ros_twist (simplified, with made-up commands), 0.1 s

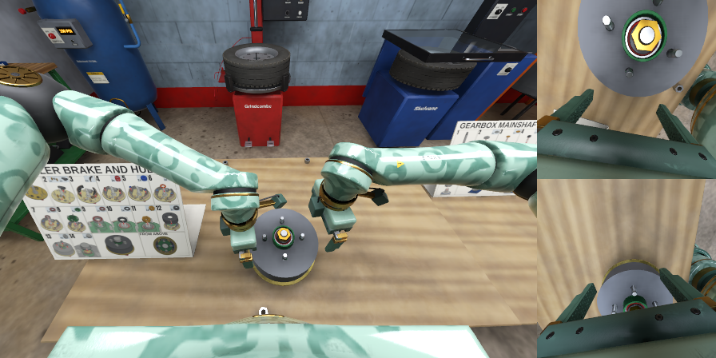R 337 -136 159, 0 -1 -100, -99 -16 0, 110. L 307 56 133, 0 0 -100, -99 -16 -1, 110. Base. Head 0 50. Camera 132 0 584, 64 0 -77, 0 -100 0

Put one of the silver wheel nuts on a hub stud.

right_twist: {linear: {x: 0.000, y: 0.000, z: 0.000}, angular: {x: 0.00, y: 0.00, z: 0.00}}
right_gripper: {position: 0.110}
left_twist: {linear: {x: 0.000, y: 0.000, z: 0.000}, angular: {x: 0.00, y: 0.00, z: 0.00}}
left_gripper: {position: 0.110}
cmd_vel: {linear: {x: -0.031, y: -0.074}, angular: {z: 0.23}}
head: {pan: 0.00, tilt: 0.00}
